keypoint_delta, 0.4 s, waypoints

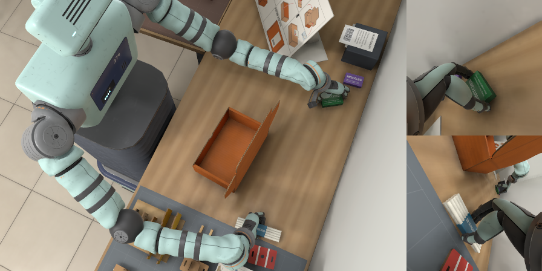R 60 1198 125, 36 93 -9, 30 -3 95, 33, tips 11 11 104, 17 57 106, 3 56 106. L 329 1200 554, 3 100 0, -99 3 -12, 68, tips 12 0 104, 18 -81 105, 4 -82 105. Base. Camera 1212, -9 94 34, 100 9 0

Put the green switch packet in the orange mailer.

R500502499506500518495501486t503520497i500489497m500494497 L500501500516499501486500498t501492501i500504501m500503500 B500500500
